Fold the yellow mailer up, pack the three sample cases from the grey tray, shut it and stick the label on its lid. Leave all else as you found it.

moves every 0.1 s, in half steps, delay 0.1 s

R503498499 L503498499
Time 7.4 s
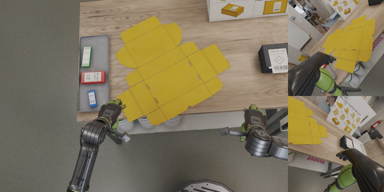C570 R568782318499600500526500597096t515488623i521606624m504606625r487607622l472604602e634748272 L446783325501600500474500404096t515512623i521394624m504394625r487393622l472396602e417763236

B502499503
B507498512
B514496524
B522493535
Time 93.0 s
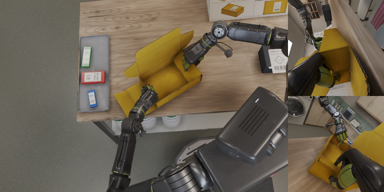C570 R521811393481598489416479450021t515520624i516568625m506544572r491540564l479539558e618765391 L470816370475547585408516465000t513463624i517449625m506456564r490457557l478458552e446794248

R502504504499500502500t500507500i500493499m500500499r499501498l500501499
R502504504t500508499i501492498m500500499l500501499
R503506502t500510498i501490498m500500499
R503506502499500502500t501511498i502489498m500500499r500500499l500500499
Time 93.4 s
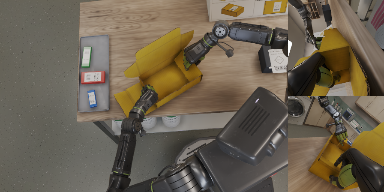C570 R522812393481597489416478451016t515524624i515566624m506544570r490541563l479540557e619766391 L470816370475547585408516465000t513463624i517449625m506456564r490457557l478458552e446794248

R502506504t501510498i501488497m500500499
R502506504t501511498i501488497m500500499r500500499
R502504504499500502500t501511498i501487496l501500499
Rt501511498i502487496m500500499r500501499
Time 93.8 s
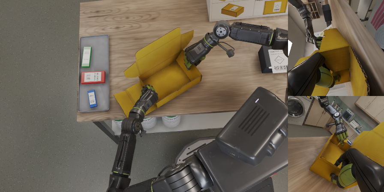C570 R522813394479597488416476451007t515530623i516560624m506543569r490541562l479540556e620767390 L470816370475547585408516465000t513463624i517449625m506456564r490457557l478458552e446794248

Rt501511497i502486495
R502502501494500506500t502513497i503484495l500500499
R503504502491500511500t502514496i503483494m500501499r500500499
R503504502492500514500t502515495i503482493
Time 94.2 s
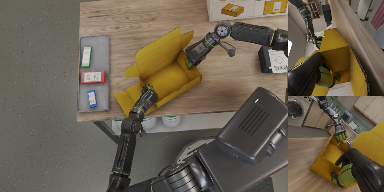C570 R523812394475596485417471452005t515532623i516560625m506544568r490541561l479540555e621768390 L470816370475547585408516465000t513463624i517449625m506456564r490457557l478458552e446794248

R502504501491500515500t502516495i503479492r500500499
R502502501491500515500t502517495i504478491m500500499l500501499
R501502503492500514500
R499502502493500508500t503519494i505476489r500501499
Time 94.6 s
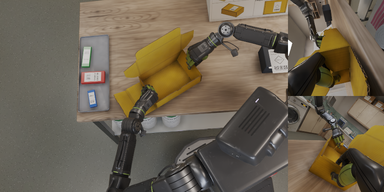C570 R523812395465592480421460454004t516533623i518560625m507544567r490541560l478541554e624772387 L470816370476547585408516465000t513463624i517449625m506456564r490457557l478458552e446794248

Ri503474488m500500499
R498502499499500502500t503520493r500500499
Rt503521492i505473487l501500499
R496502500501500498500t503522492m500500499r500500499 L501518503
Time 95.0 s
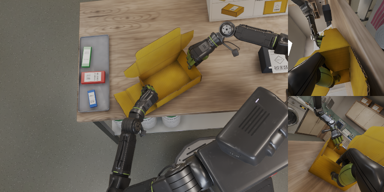C570 R523812394464591479422458454004t515533623i516560625m507544566r490542559l478541554e624773387 L470816370475547585408516465000t513463624i517449625m506456564r490457557l478458552e446794248

R494502499508500486500t504519493i505475489m500500498r500501498l500500498 L501514503
R493504496514500476500t502513496i502480492m500501498l500501498e482464519 L501510503
R493506496515500474500t502509498i502485494m500501498r500501498 L499506502
R492510498514500476500t502507499i502488496 L499502502t502493498i501506498m500500501r500501500
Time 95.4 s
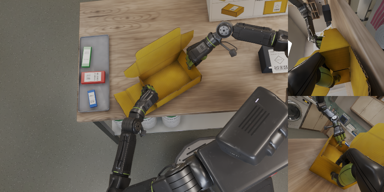C570 R522813394477597487417474451005t515532623i516559625m507545564r490543557l478542551e621767390 L470816370475547585408515465000t514463624i517449625m506456564r490457557l478458552e446794248

R496514500511500481500t502506499i502490497 L501498503
R498518499508500486500t501506499i501493498 L501494503
R500518500505500491500t501506499i501494499 Lt501493498
Rt500505499i500495499
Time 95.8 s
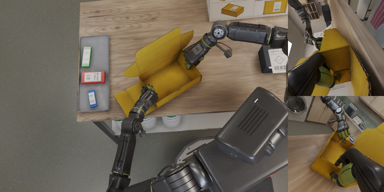C570 R522813394487599493415485450008t516529624i516558624m507545563r490543556l478542551e618764392 L470815370475546585407514465000t515464624i517450625m506456565r490458557l478458552e446794248

Ri500495499 L502496504
R504512500t500505499i501495498
hold
Rt500506499i501493498m500499501r499500501l500499501
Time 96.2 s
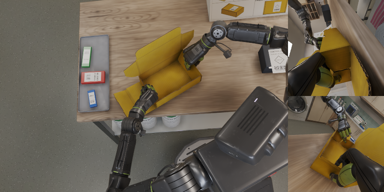C570 R522814394487599493415486450008t516529624i516559624m507545563r490543556l478542551e618764392 L470815370475545585407514465000t515464624i517450625m506455565r490458557l478458552e446794248

Rt501517495i503483494m500499502r500499502l500499502 Lt499492498i501504499r500500501l501501501
Rt503531488i506471486
Rt504536483i507466481r500500499l501500500
Rt504537483i507466481m500500499l500501499
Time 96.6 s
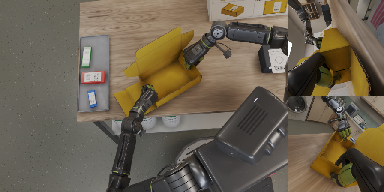C570 R522814394488599493414486450005t516531624i516557624m507545564r490542558l478541553e618764392 L470815370475545585407514465000t515464624i517449625m506455565r490458558l479459553e446794248

R503508499496500502500i507467481
R504508500493500508500m500500499r500501499l500501499
R505508499493500512500
R505508499492500514500
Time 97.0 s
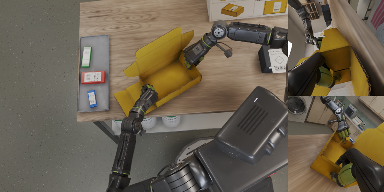C570 R522814394483598490415480451004t516532624i516557624m507545563r490543556l478542551e619766391 L470815370475545585407514465000t515464624i517449625m506455565r490458558l479459553e446794248

R505508499491500515500
R505508499491500515500
hold
R501508498495500504500
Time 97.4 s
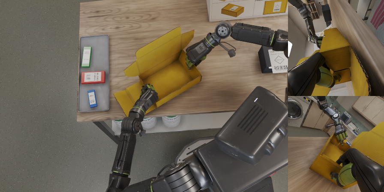C570 R522814395474596486418471452004t516532623i516557625m507546563r490543556l478542551e622769389 L470815370475545585407514465000t515464624i517449625m506455565r490458558l479459553e446794248

Ri508466479
hold
Rt503533485i507468481m500499500 Lt498493498i500506498
R500508496500500496500t502526490i505474487
R499510497503500490500t501520493i504480490
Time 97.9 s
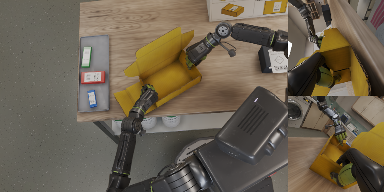C570 R522814395475596485417471452005t516532623i516557625m507546562r490543556l478542551e621768390 L470815370475546585407514465000t515464624i517450625m506455565r490458558l479459553e446794248

R499512497506500490500t501515495i503483493
R499514497505500491500t500513496i502486494
R499516497503500495500t500510497i502487495
R502518497t500509498i502488496
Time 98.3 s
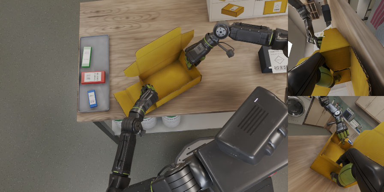C570 R522814395481598490416479451005t516532623i516558625m507545561r490543556l478542551e620767391 L470815370475546585407514465000t514464625i517450625m506455565r490458558l479459553e446794248

R502520497t500508498i502489496
R502524497t500510498i502491497
R502526497t500509498
R504528498i501492497e496504500
Rt500509498
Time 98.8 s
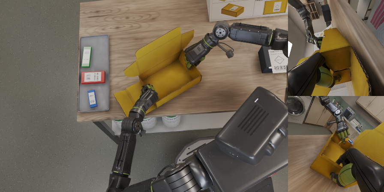C570 R522814394481598490416479451006t516531624i517558625m507546560r490543556l478542551e620766391 L470815370475545585407514465000t514464625i517450625m506455565r490458558l479459553e446794248

R504528498
hold
Rt500509498i501493498
R504528498498500496500t500508498
R504522498t500507499i501494499
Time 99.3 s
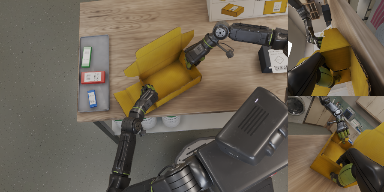C570 R522814394481598490416479451006t516530624i516558624m507546560r490543556l478542551e620766391 L470815370475545585407514465000t514464625i517450625m506455565r490458558l479459553e446794248

R504516498i501495499
R502510497t500506499
R502504497m500499503
R501500498501500498500i500495499m500499503l500499500
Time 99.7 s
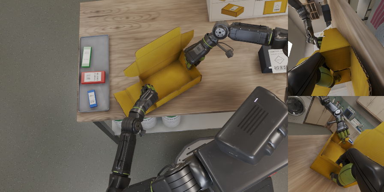C570 R522814394482598490415480451006t516530624i516559625m507545561r490543556l478542551e620765391 L470815370475546585407514465000t514464625i517450625m506455565r490458558l479459553e446794248

R499500497502500497500t500505499m500500503r500499501l501499501
R500502496504500493500
R499508497505500491500m500500502
R501508498504500493500
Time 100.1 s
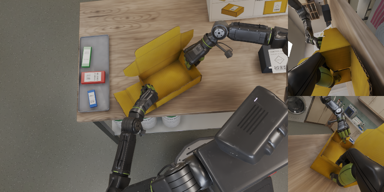C570 R522814394486599493415484450007t516530624i516558625m507545563r490542557l479541552e618764392 L470815370475545586407514465000t514464625i517450625m506455565r490458558l479459553e446794248

hold
hold
Rt500509497i501492497m500500503r500500501l500500501
Rt502521493i504481492
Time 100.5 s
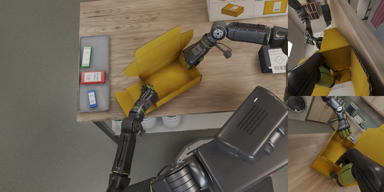C570 R522814394487599494414486450006t516530624i516558625m507545563r490542558l479541552e618764392 L470815370475545586407514465000t514464625i517450625m506455565r490458558l479459553e446794248

Rt503534485i506469483
Rt504537482i506467480m499500502r499500499l500500499
R504506498496500502500t504538482i505467480m499500501
R504506498493498508500t504538481r500501498
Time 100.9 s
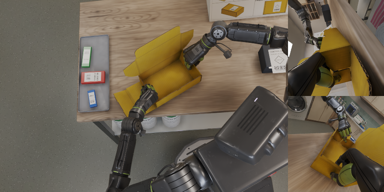C570 R522814394487599493414485450004t516532624i517555624m506546563r490542558l478541552e618764392 L470815370475545586407514465000t514464625i517450625m506455565r490458558l479459553e446794248

R504506500490498513500m500499500l500501499
R504506500489500514500
R505506499489500514500
R505506499489500514500
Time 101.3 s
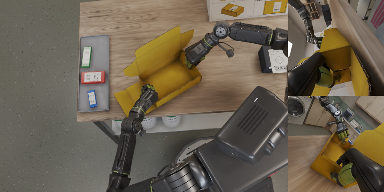C570 R522814395478597488417475451004t516532624i516555624m506547562r490543556l478542551e621767390 L470815370475545586407514465000t514464625i517450625m506455565r490458558l479459553e446794248

hold
hold
R499508497501500498500t504534484i506470483
R499510497504500493500t503527489i504477488r500500499
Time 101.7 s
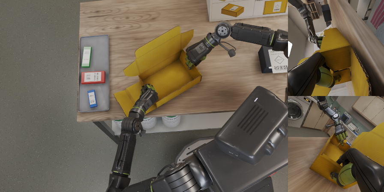C570 R522814395476596487417473451004t516532624i516556624m506547562r490543556l478542551e621768390 L470815370475545585407514465000t514464625i517450625m506455565r490458558l479459553e446794248

R499512497503500490500t502522492i503481491
R499514497503500490500t502518494i502484493
R502516497t501516495i499486494
R503518495499500497500t500514496i498488495
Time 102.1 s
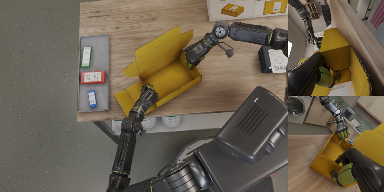C570 R522814395482598490416479450004t516532624i516556624m506546561r490543556l478542551e620766391 L470815370475545586407514465000t514464625i517450625m506455565r490458558l479459553e446794248

R502520497t501513497i502490497
R502522497t500512497
R504524498t500511497i501491497
R504528498
R504530498t500510497i501492497
R504532498
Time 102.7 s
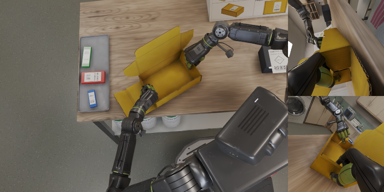C570 R522814395482598490416479451005t516531624i517556625m506546560r490543556l478542551e619766391 L470815370475545586407514465000t514464625i517450625m506455565r490458558l479459553e446794248

hold
Rt500510498
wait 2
R504526498t500509498i500494498e498506499
R504520498i500495498e500502500
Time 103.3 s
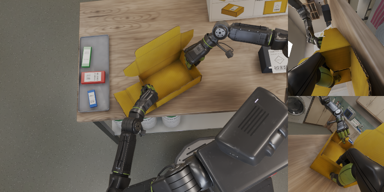C570 R522814395482598491416480451005t516530624i517556625m506546560r490543556l478542551e619766391 L470815370475545586407514465000t514464625i517450625m506455565r490458558l479459553e446794248

R504514498t500508498i500496498e500502500
R504508498m500499503r500500501
R502504497t500507499i501496499m500499503
R502498497m500499503l501499501
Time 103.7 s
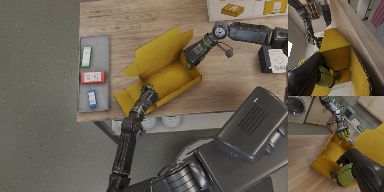C570 R522814394483598490415480451006t516530624i516557625m506545561r490543556l478542551e619765391 L470815370475545586407514465000t514464625i517450625m506455565r490458558l479459553e446794248

R502498497501500498500m500499503
R500500496503500495500t500506498m500500503
R499504497504500493500
R499508497505500491500
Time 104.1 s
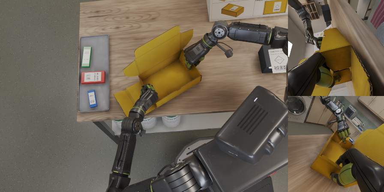C570 R522814394485599492415483450006t515530624i517558625m506545562r490543557l479541552e619764392 L470815370475545586407514465000t514464625i517450625m506455565r490458558l479459553e446794248

hold
Rt501506499i500495498r500499501l500500501
hold
hold
Rt502515495i502487495m500499504r500500501
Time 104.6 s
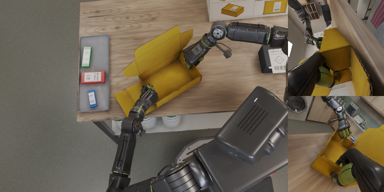C570 R522814394488599493414486450006t515530624i516557625m506545562r490542558l478541553e618763392 L470815370475545586407514465000t514464625i517450625m506455565r490458558l479459553e446794248

Rt503528489i505475488
Rt505538481i507466480m500500503r499500500
Rm500500502r499501498l500500499
R503506499497500505500t505538481m500500501
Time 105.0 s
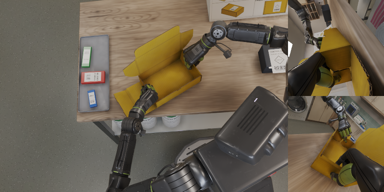C570 R522814394488599494414487450002t516532624i517554624m507545562r490542558l478541553e618763392 L470815370475545586407514465000t514464625i517450625m506455565r490458558l479459553e446794248

R503506499492500509500
R504506498491500511500l500501499
R505506499489500514500m500499500r500500499
R505506499488500516500
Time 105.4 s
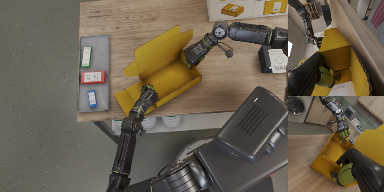C570 R522814395480597489416477451003t516532624i517554624m506547562r490543556l478542551e620766391 L470815370475545586407514465000t514464625i517450625m506455565r490458558l479459553e446794248

R505506499489500514500
R504506498492500509500
hold
hold
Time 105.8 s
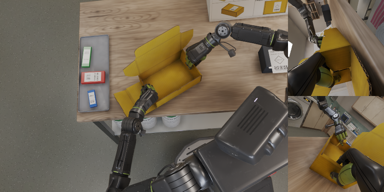C570 R522814395475596486418471451003t516532624i517554624m506547562r490543556l478542551e622769390 L470815370475545586407514465000t514464625i517450625m506455565r490458558l479459553e446794248

R500508496500500496500t504531486i505474486
R500510496503500490500t503525490i503480490
R500512496504500489500t503520493i503484493
R500514496502500492500t502517494i501486494
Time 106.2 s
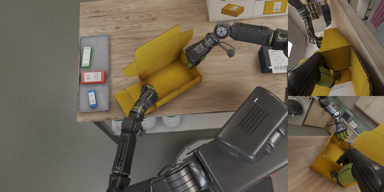C570 R522814395480598490416478451003t516533624i519555625m506547561r490543556l478542551e620766391 L470815370475545586407514465000t514464625i517450625m506455565r490458558l479459553e446794248

R502516497500500496500t502515496i500488495
R502520497t502513496i500490496
R502522497t502512497i502491497
R504524498t500512497i501492497
R504528498t500511497
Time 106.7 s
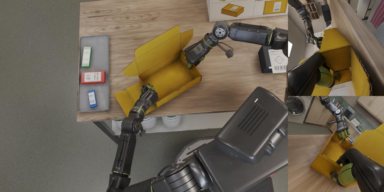C570 R522814395482598491416479451004t516531624i517555624m507546560r490543556l478542551e620766391 L470815370475545586407514465000t514464625i517450625m506455565r490458558l479459553e446794248

R504530498i501493497
R504532498t500511497
R504536498
Rt500510498e497508498
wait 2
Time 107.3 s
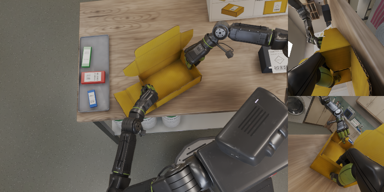C570 R522815395481598491416479450005t516530624i517554624m507546560r490543556l478542551e619765391 L470815370475545586407514465000t514464625i517450625m506455565r490458558l479459553e446794248

Ri500495498
hold
R505528499498500496500t500510498i500496499
R507522500t500509498i501497499
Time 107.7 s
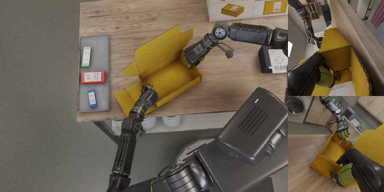C570 R522815395482598491415480450005t516530624i516554624m507546560r490543556l478542551e619765391 L470815370475545586407514465000t514464625i517450625m506455565r490458558l479459553e446794248

R507516500499500495500m500499503
R507510500500502496500t500508498
R507504500502502492500t500507498i500496499m500499504r500500501l501499501
R506500501503502490500
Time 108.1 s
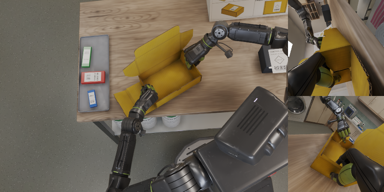C570 R522814395486599493414484451004t516532624i517557625m507546561r490543556l478542551e619764392 L470815370475545586407514465000t514464625i517450625m506455565r490458558l479459553e446794248

R503496499504500489500t500505499m500499503
R501494498507500488500t500503499
R501494498505500491500
hold
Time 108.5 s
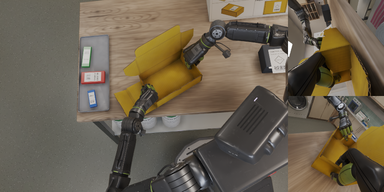C570 R523814395494600496413493451004t515531624i516557625m507545564r490543557l478541552e617761393 L470815370475545586407514465000t514464625i517450625m506455565r490458558l479459553e446794248

hold
hold
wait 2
R504496498
hold
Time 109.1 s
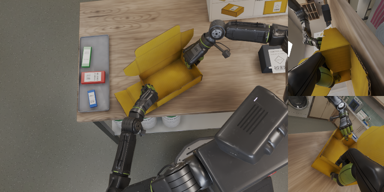C570 R523814395494600497413493451004t515531624i516557625m507545564r490543557l478541552e617761393 L470815370475545586407514465000t514464625i517450625m506455565r490458558l479459553e446794248

hold
Ri501494498m500500501r500500501
hold
Rt501508498i501491497m500500502r500499501l501500501
Rt503520493i504480491r500499501 Lt500492497i501505498
Rt504533486i507468482
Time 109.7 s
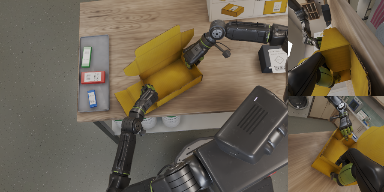C570 R523813395494600497413493451003t515532624i516556625m507545565r490542558l479541553e617761393 L470815370475545586407514465000t514464625i517450625m506455565r490458558l479459553e446794248

Rt505536482i508466478m500500499r500501499l500500499
R501498498499500502500t505537482i508466479r500501498 Li501502499
R503496499495500509500r500501498
R504496500491500515500m500500499l500501499
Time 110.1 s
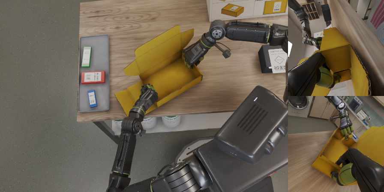C570 R523813395493600496413492451000t516534624i517554624m507545564r490543557l478541552e618762392 L470815370475545586407514465000t514465624i518451625m506455565r490458558l479459553e446794248

R504498500490500517500i508466478r500501499
R504498500490500517500
R504498500489500519500
R504498500489500519500
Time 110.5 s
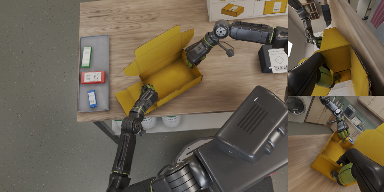C570 R524813395481598489415478452000t516535624i516554625m507546563r490543556l478542551e622766390 L470815370475545586407514465000t514465624i518451625m506455565r490458558l479459553e446794248

R504496500489500519500
R503496499489500519500
R503498499493500512500
hold
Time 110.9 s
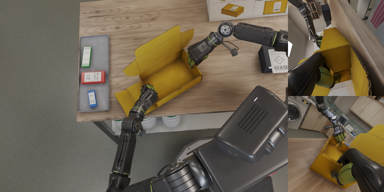C570 R524813395469593482419464453000t515535623i516555625m507546563r490543556l478542551e624770388 L470815370475545586407514465000t514465624i518451625m506455565r490458558l479459553e446794248

Rt504534483i508464476
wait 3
R500496496
R499496495
hold
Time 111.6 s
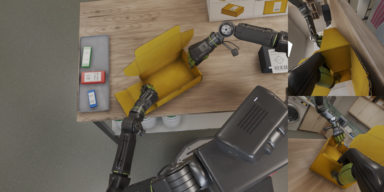C570 R524813395469593482419464454000t515535623i516555625m507546563r490543556l478542551e624770388 L470815370475545586407514465000t514465624i518451625m506455565r490458558l479459553e446794248

hold
hold
R499498497503500495500t505533484e493486508
R498498496508500486500
